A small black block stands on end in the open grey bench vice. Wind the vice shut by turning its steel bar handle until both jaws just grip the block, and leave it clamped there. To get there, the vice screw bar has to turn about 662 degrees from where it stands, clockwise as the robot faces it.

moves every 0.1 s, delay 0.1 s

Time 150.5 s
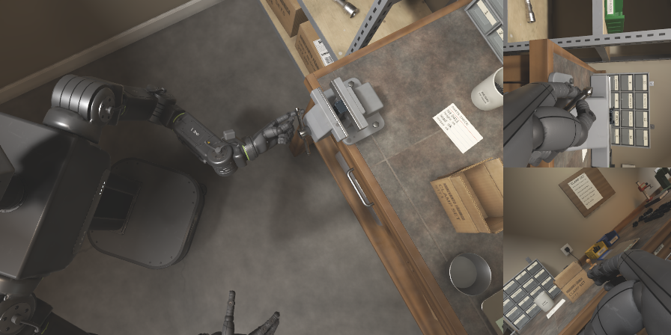C580 R501690211542508590591490459080t513490603i518589604m503590605r489590602l476588586e401734171 L529706308588454488465453419000t528434580i526399598m504467554r492468550l481468546e430743339

L525504450i500510505
L524519452i499511505
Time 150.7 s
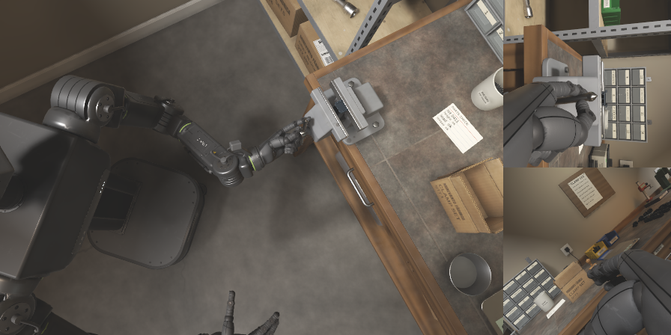C580 R501690210542508590591490459080t513490603i518589604m503590605r489590602l476588586e401734171 L533704301588454489465453419000t528434580i530401598m504467554r492468550l481468546e435743332

L520535460
L514547471i496507503
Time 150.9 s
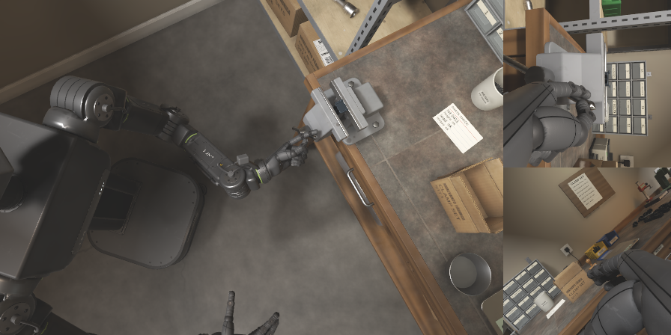C580 R501690210542508590591490459080t513490603i518589604m503590605r489590602l476588586e401734171 L537707293588454489465454419000t528434580i532405600m504467554r492468550l481468546e440743325

L507555485i494507503
L500558500i493505502
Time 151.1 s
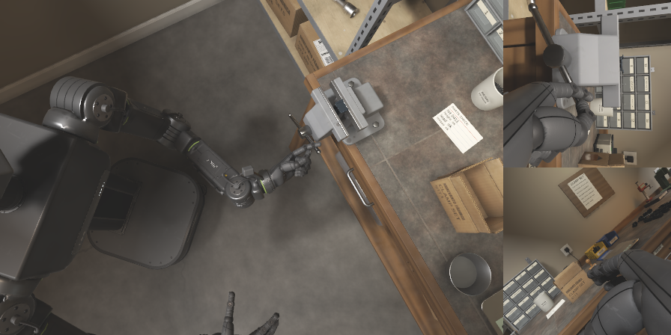C580 R501690210542508590591490459080t513490603i518589604m503590605r489590602l476588586e401734171 L539712289588454488465454418000t528434580i532409601m504467554r492468550l481468546e441743321

L492555516i493502501
L485549529i493499500
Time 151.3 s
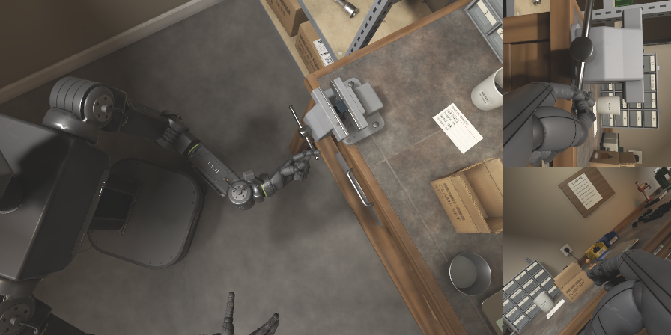C580 R501690210542508590591490459080t513490603i518589604m503590605r489590602l476588586e401734171 L540721288588453488464454418000t528434580i530415604m504467554r492468550l481468546e440744320

L480537541i494495499
L476523549i496490498
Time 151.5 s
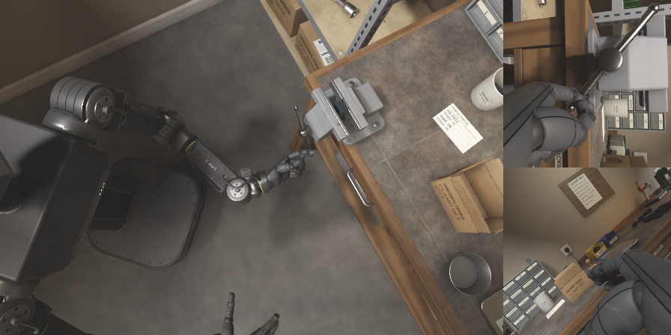C580 R501690210542508590591490459080t513490603i518589604m503590605r489590602l476588586e401734171 L537730292588454487464454419000t528434580i525421605m504467554r492468550l481468546e437744324

L475506553i496487497
L476490553i498485496
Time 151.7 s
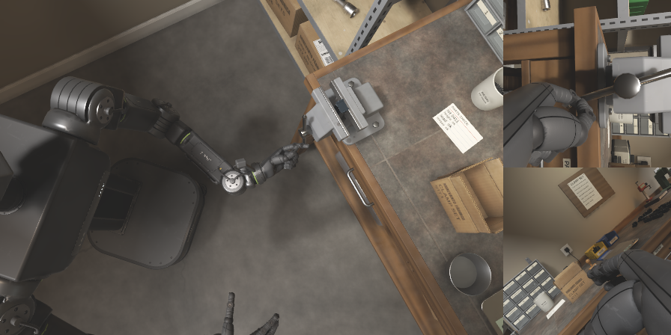C580 R501690210542508590591490459080t513490603i518589604m503590605r489590602l476588586e401734171 L533734300588454487464454419000t528434580i521421606m504467554r492468550l481468546e432745330

R499499502 L479473547i499485496
L484460538i503485495
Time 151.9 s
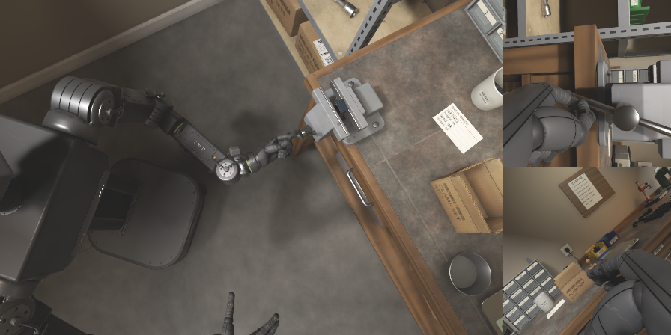C580 R501690210542508590591490459080t513490603i518589604m503590605r489590602l476588586e401734171 L529732307588454487464453419000t528434580i517419605m504467554r492468550l481468546e427744337

L490450525i505484495
L497445511i507491497
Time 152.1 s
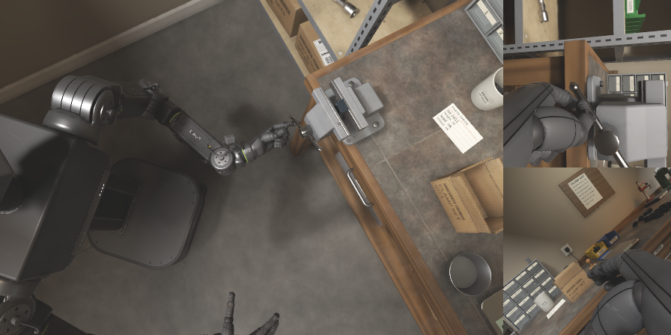C580 R501690210542508590591490459080t513490603i518589604m503590605r489590602l476588586e401734171 L527727312588455488464453419000t528434580i515413604m504467554r492468550l481468546e424742343

L503445494i508494497
R499499500 L510449480i508499499
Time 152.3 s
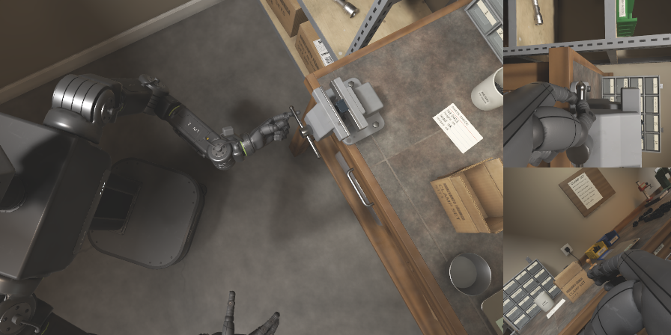C580 R501690210542508590591490459080t513490603i518589604m503590605r489590602l476588586e401734171 L527717315588455488465452420000t528434580i518401599m504467554r492468550l481468546e425741346

L517459467i507500500
L521471458i505502501
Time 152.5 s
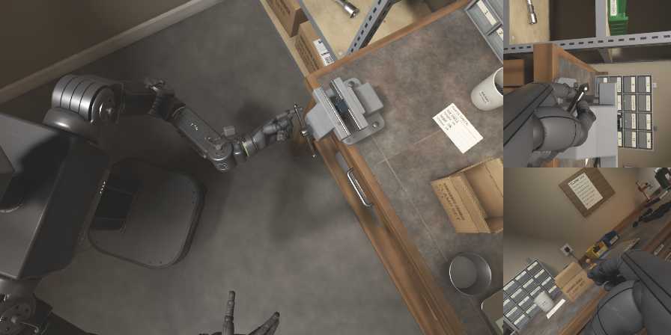C580 R501690210542508590591490459080t513490603i518589604m503590605r489590602l476588586e401734171 L528710313588454488465452419000t528434580i521397597m504467554r492468550l481468546e429741344

L524487452i504505503
L525503450i502507504
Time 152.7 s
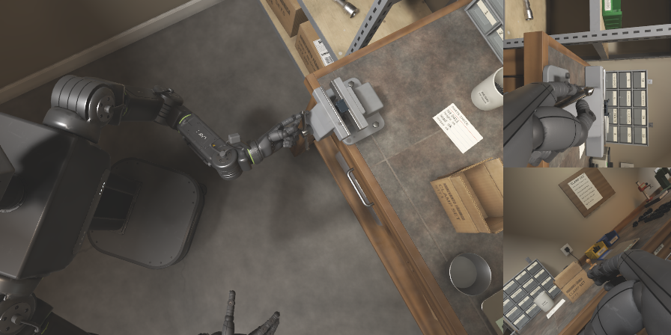C580 R501690211542508590591490459080t513490603i518589604m503590605r489590602l476588586e401734171 L531705307588454489465453419000t528434580i526395595m504467554r492468550l481468546e435742338

R499500499 L524521453i499509505
L520536460i496510505
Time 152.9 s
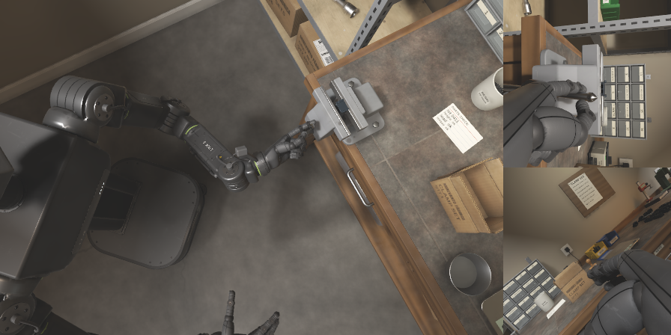C580 R501690211542508590591490459080t513490603i518589604m503590605r489590602l476588586e401734172 L536705298588454489465453419000t528434580i532397596m504467554r492468550l481468546e440742331

L514548472i494509505
L507556484i492510505
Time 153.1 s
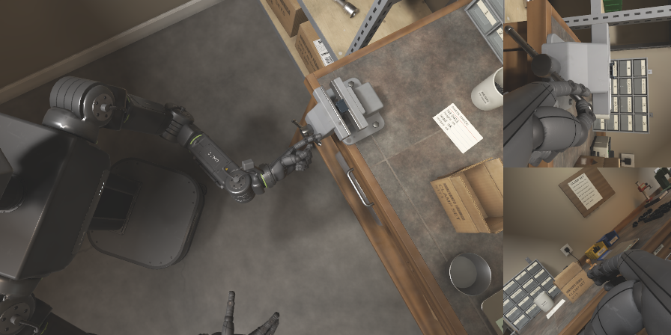C580 R501690210542508590591490459080t513490603i518589604m503590605r489590602l476588586e401734172 L540710291588454488465454418000t528434580i533403599m504467554r492468550l481468546e443742325

L499558501i492508504
L492556515i492506503
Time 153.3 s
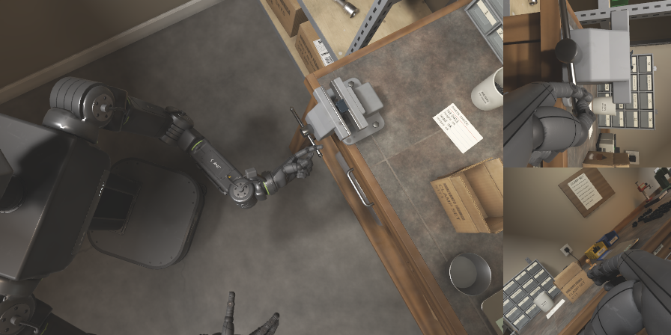C580 R501690210542508590591490459080t513490603i518589604m503590605r489590602l476588586e401734171 L541718288588454488464455418000t528434580i530411602m504467554r492468550l481468546e443742323

L485548530i493501501
R499499501 L480538541i494498500
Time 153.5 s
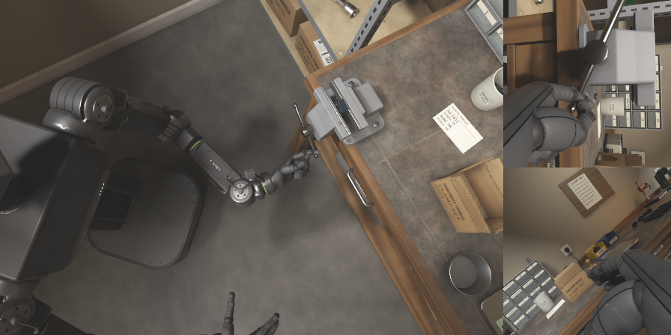C580 R501690210542508590591490459080t513490603i518589604m503590605r489590602l476588586e401734171 L540725290588454487464455418000t528434580i527417605m504467554r492468550l481468546e441743324

R499499501 L478523546i496494498
L478509547i497490497
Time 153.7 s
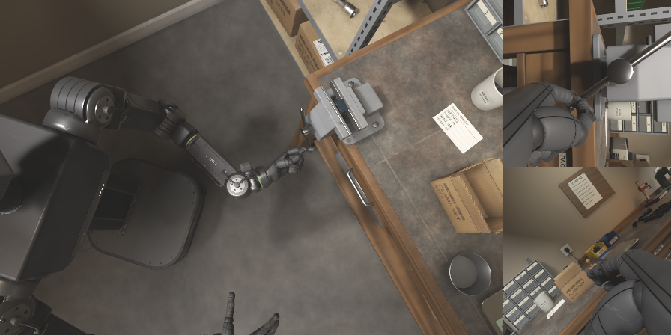C580 R501690210542508590591490459080t513490603i518589604m503590605r489590602l476588586e401734171 L537733297588454487464454419000t528434580i522422606m504467554r492468550l481468546e437744329

L480497542i499487496
L484490536i501485496
